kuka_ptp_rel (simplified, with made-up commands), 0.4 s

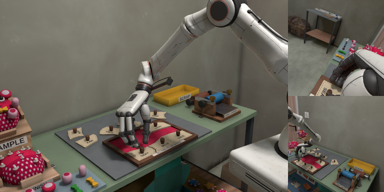R joints -20 45 88 24 84 -130, 494 337 873, -32 2 -95, -26 96 11, 31, tips 22 40 177, 34 92 178, 9 92 178, -14 58 90, -31 57 79. Torso joints 536. Camera -413 760 1416, 84 -42 -34, -46 -89 -4

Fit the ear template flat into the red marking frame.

PTP_REL {A1 0.03, A2 3.61, A3 -7.78, A4 6.46, A5 -5.25, A6 12.47}
SET_ring({ring_x 0.1, ring_y -0.2, ring_z 3.3})
SET_little({little_x 0.3, little_y -0.3, little_z 2.2})
